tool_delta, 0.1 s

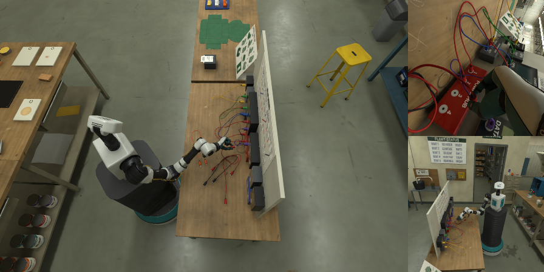R 127 1425 662, 86 49 -13, 6 15 99, 3, tips 16 34 124, 16 59 125, 6 45 63, -10 43 56, -22 42 51. Base. Camera 1562, -4 88 47, 100 5 0

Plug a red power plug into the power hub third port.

R519529529490506510497t505534484i507467482m500500500r500499500l501499500 B500500500
